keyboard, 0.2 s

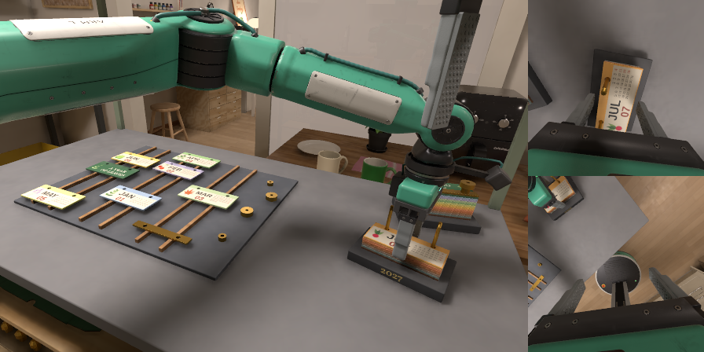R 159 53 178, 0 100 0, 51 0 -86, 110. L 261 330 454, 0 100 -1, -62 -1 -78, 72. Base. Camera 387, 2 43 90, 100 -4 0

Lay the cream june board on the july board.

L> r11
